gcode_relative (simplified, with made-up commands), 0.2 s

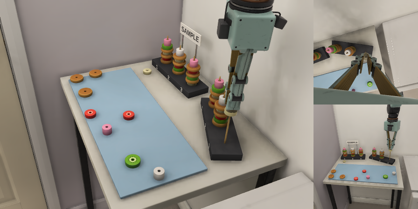R 251 -839 175, 0 0 -100, -91 43 0, 14. Camera -300 -356 659, 73 -36 -58, -42 -91 2

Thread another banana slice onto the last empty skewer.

G91 G1 X0.0 Y0.1 Z-31.3
